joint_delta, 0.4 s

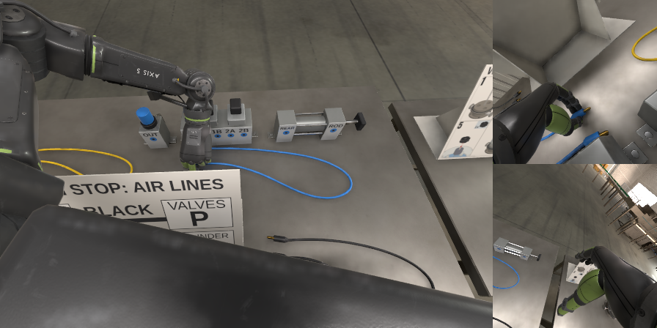R joints 152 69 -99 106 -77 101 -142, 364 -331 485, 0 0 -100, 100 0 0, 96, tips 15 -12 123, 21 106 124, 4 106 125, -13 107 122, -28 104 102. L joints 94 39 -126 100 -62 77 55, 343 218 19, 6 7 -100, 99 10 6, 10, tips 15 -34 124, 23 -58 125, 7 -59 125, -10 -41 56, -22 -41 51. Torso joints 464. Base. Head 12 62. Camera 85 13 564, 46 10 -88, 21 -98 0

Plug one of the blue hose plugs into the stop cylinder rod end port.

L486479502486525519506490t501490497i499506498m500504498r500498499l500500500 B500500500
